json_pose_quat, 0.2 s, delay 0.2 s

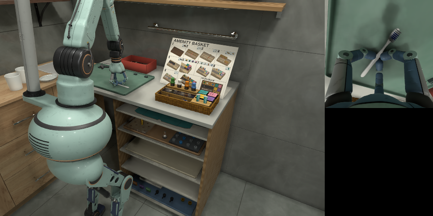R 370 121 834, -1 0 -100, 100 -2 -1, 11, tips 0 -16 133, 10 6 132, -10 8 132. Base. Camera -614 -712 1390, 77 40 -50, 47 -88 2
{"arm": {"position": [0.370, 0.121, 0.834], "rotation": [0.003, -0.713, -0.701, 0.002], "gripper": 0.011, "thumb": [0.000, -0.016, 0.133], "index": [0.010, 0.006, 0.132], "middle": [-0.010, 0.008, 0.132]}, "base": [0.000, 0.000, 0.000]}

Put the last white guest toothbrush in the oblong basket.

{"arm": {"position": [0.367, 0.083, 0.861], "rotation": [-0.007, -0.809, -0.588, 0.009], "gripper": 0.000, "thumb": [0.000, -0.013, 0.131], "index": [0.009, 0.004, 0.131], "middle": [-0.011, 0.004, 0.131]}}
